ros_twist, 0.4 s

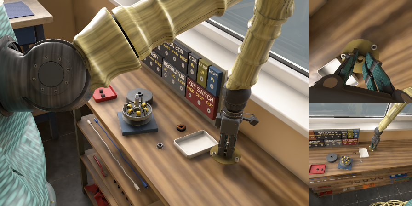R 427 -669 64, 0 1 -100, -94 34 0, 23. Base. Camera -564 -397 898, 84 -2 -55, -1 -100 2

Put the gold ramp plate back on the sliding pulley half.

twist: {linear: {x: 0.056, y: 0.079, z: 0.147}, angular: {x: 0.01, y: 0.00, z: 0.00}}
gripper: {position: 0.000}
cmd_vel: {linear: {x: 0.000, y: 0.000}, angular: {z: 0.000}}
